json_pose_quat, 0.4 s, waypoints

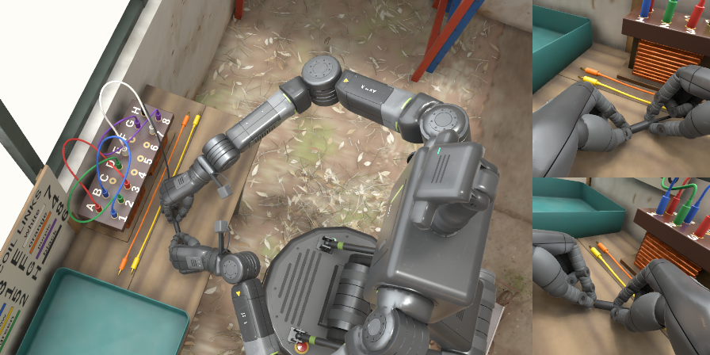R 545 61 21, -7 42 -90, 82 54 18, 0, tips 14 39 125, 16 56 126, 6 44 67, -9 40 60, -21 39 54. L 517 101 15, 40 -53 -74, -80 -61 0, 0, tips 15 -42 125, 17 -51 125, 7 -44 66, -10 -42 59, -22 -41 54. Base. Camera 341 439 1509, 1 -35 -94, -94 -32 10
{"right": {"position": [0.545, 0.061, 0.021], "rotation": [0.132, -0.448, -0.867, -0.173], "gripper": 0.000, "thumb": [0.014, 0.039, 0.125], "index": [0.016, 0.056, 0.126], "middle": [0.006, 0.044, 0.067], "ring": [-0.009, 0.040, 0.060], "little": [-0.021, 0.039, 0.054]}, "left": {"position": [0.517, 0.101, 0.015], "rotation": [0.160, 0.836, -0.414, 0.321], "gripper": 0.000, "thumb": [0.015, -0.042, 0.125], "index": [0.017, -0.051, 0.125], "middle": [0.007, -0.044, 0.066], "ring": [-0.010, -0.042, 0.059], "little": [-0.022, -0.041, 0.054]}, "base": [0.000, 0.000, 0.000]}

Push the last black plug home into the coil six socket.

{"right": {"position": [0.539, 0.060, 0.044], "rotation": [0.096, -0.428, -0.883, -0.164], "thumb": [0.015, 0.047, 0.123], "index": [0.017, 0.047, 0.124], "middle": [0.006, 0.045, 0.065], "ring": [-0.010, 0.041, 0.057], "little": [-0.021, 0.040, 0.052]}, "left": {"position": [0.502, 0.121, 0.053], "rotation": [0.160, 0.837, -0.415, 0.320], "gripper": 0.008, "thumb": [0.015, -0.031, 0.125], "index": [0.016, -0.063, 0.126], "middle": [0.007, -0.043, 0.074], "ring": [-0.010, -0.042, 0.063], "little": [-0.021, -0.039, 0.059]}}
